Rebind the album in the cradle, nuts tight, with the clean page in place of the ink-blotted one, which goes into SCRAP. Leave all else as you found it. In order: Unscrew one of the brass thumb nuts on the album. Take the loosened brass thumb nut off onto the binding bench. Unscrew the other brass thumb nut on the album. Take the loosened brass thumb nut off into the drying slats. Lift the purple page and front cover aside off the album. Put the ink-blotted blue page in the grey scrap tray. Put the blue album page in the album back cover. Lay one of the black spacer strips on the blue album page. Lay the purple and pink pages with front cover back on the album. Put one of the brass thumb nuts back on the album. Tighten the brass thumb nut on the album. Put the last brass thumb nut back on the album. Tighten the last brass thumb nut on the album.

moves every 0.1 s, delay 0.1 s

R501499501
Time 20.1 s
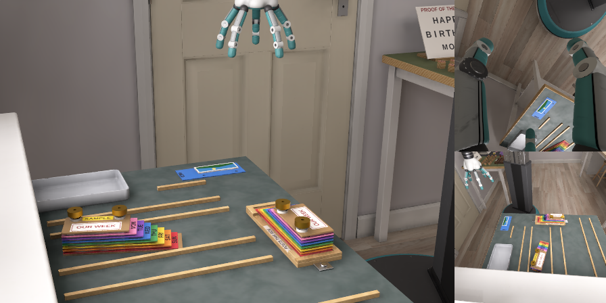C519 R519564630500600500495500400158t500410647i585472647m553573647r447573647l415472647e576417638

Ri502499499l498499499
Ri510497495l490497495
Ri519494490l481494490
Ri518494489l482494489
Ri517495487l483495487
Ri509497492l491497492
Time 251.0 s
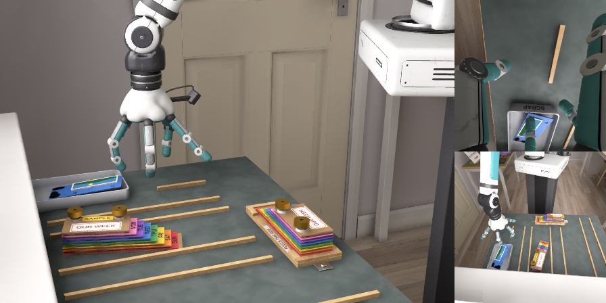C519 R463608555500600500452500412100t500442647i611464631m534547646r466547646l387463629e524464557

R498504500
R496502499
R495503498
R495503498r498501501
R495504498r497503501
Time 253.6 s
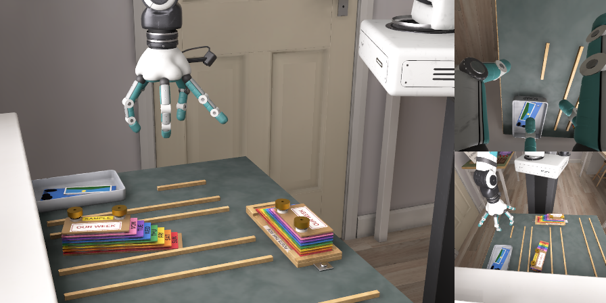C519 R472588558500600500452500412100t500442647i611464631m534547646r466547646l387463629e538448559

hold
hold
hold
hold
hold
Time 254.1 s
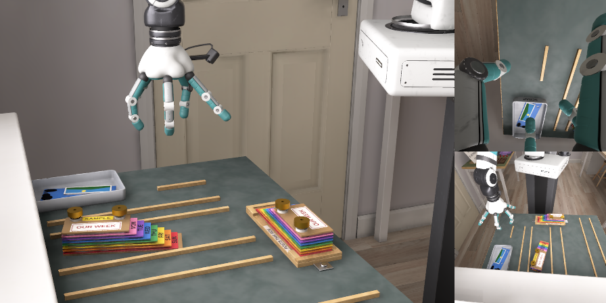C519 R473587558500600500452500412100t500442647i611464631m534547646r466547646l387463629e539447559

hold
hold
hold
hold
hold
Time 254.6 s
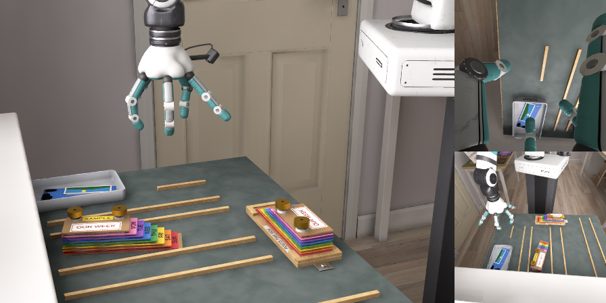C519 R473587558500600500452500412100t500442647i611464631m534547646r466547646l387463629e539447559

done
